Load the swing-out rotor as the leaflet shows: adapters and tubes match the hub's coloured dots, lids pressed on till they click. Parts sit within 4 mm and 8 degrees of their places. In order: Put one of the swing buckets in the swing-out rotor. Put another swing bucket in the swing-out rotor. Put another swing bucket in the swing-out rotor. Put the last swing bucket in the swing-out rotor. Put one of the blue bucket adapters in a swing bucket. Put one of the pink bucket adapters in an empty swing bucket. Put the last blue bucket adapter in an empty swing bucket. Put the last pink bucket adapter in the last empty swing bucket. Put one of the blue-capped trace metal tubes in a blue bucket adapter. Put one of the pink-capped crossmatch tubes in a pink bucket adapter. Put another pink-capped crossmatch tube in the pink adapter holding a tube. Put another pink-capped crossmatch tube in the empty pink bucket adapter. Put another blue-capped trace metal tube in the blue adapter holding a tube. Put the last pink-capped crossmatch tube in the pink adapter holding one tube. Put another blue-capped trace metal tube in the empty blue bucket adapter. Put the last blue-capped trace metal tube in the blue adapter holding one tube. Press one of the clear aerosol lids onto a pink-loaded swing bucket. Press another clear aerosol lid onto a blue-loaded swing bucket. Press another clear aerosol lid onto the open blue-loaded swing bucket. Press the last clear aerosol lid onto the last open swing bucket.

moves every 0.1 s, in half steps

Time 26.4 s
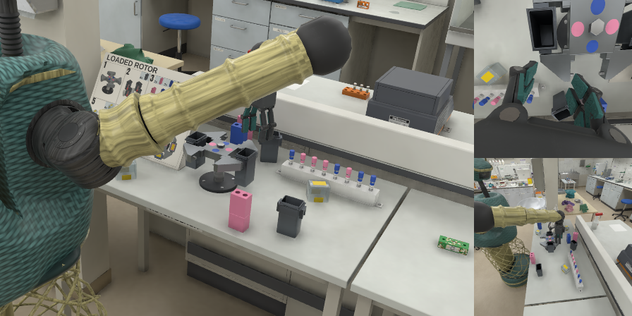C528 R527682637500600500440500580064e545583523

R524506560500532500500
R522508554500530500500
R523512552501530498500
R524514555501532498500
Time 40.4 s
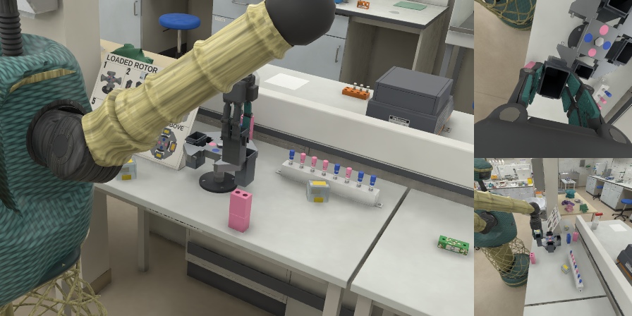C528 R509662594501600500548500588045e526557485

R419498557501504503500e479460585
R429502552
R441506543
R453510533500502500500
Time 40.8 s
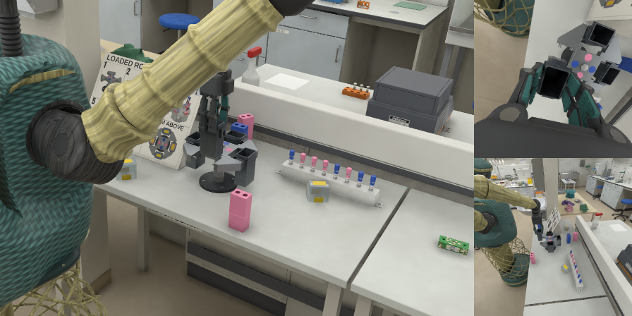C528 R492663606500600500550500587045e522550502

R469512522
R483512513
R494508506502500501500
hold
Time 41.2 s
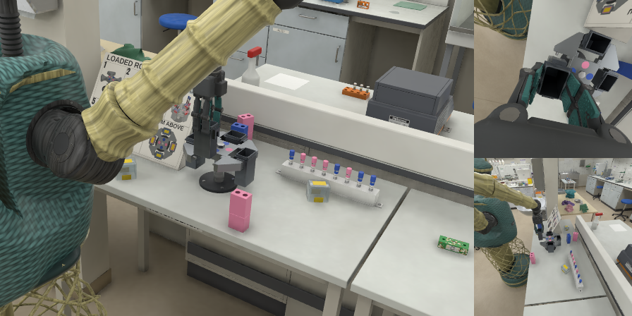C528 R489665608500600500550500586045e520548508

hold
hold
hold
R502502501
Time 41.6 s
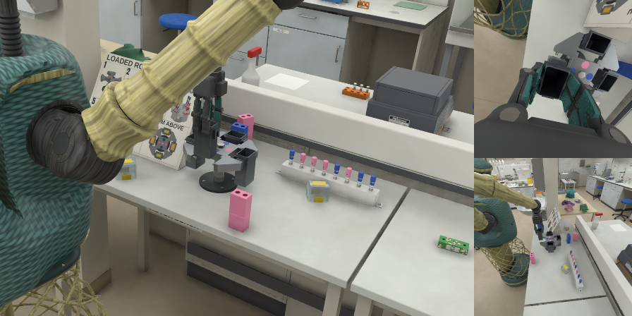C528 R489665608500600500550500586045e521548508

R502508501
R501522503
R499536502
R497554501
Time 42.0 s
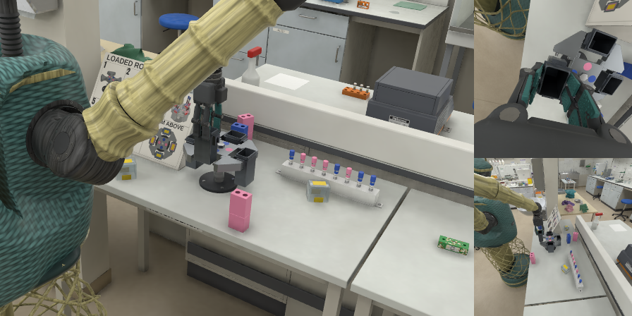C528 R489672609500600500550500586045e522549511

R498566499
R500568500e509514544
R500560500e507510541
R498548499e506510533
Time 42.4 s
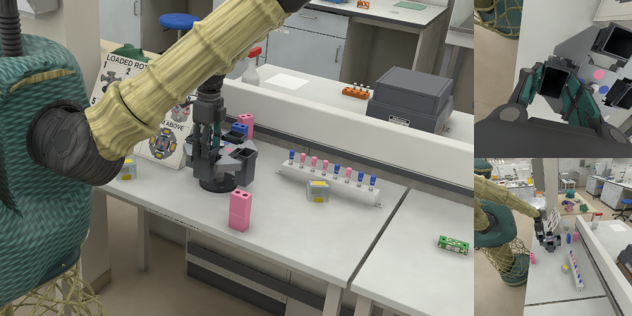C528 R489686608500600500550500586045e524552520

R498536499e506508526
R498524499500500500500e503506518
R498514499e501504510
hold
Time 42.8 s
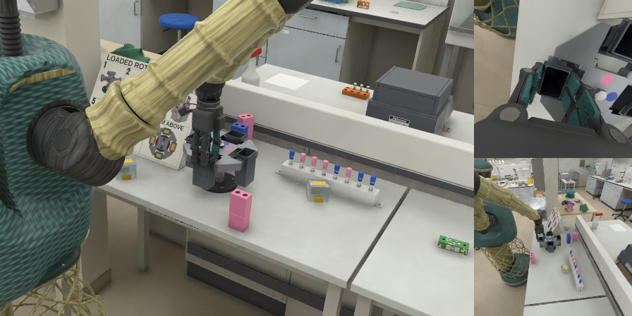C528 R489691608500600500551500586045e525554525

R500500500
hold
hold
R500500500500500500510
